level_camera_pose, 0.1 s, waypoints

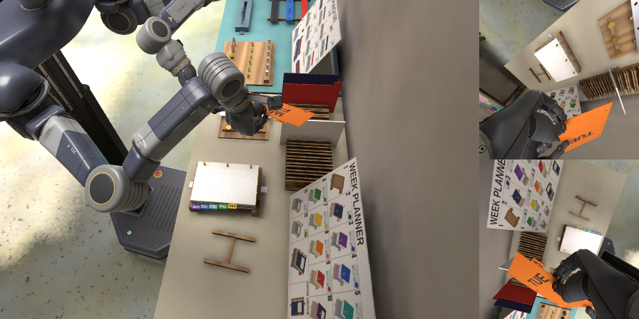R 32 585 523, 45 51 73, -21 86 -47, 0, tips 15 41 123, 24 52 125, 6 52 125, -10 40 62, -21 40 56. L -59 593 582, 96 24 -14, 28 -85 45, 0, tips 15 -39 124, 24 -54 125, 7 -54 126, -10 -43 56, -22 -42 51. Base. Camera 956, -4 84 55, 100 5 0
R508646381545551573479586453000t500500500i500500500m500500500r500500500l500500500 L485648395596524486528415545000t500500500i500500500m500500500r500500500l500500500 B500500500

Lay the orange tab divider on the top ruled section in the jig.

R505648371546551573479586453000t502518492i498492496m499490495r500500496l500500497 L480646398596525487528418549011t500506500i500493500m500492500r500502503l500502504 B500499500
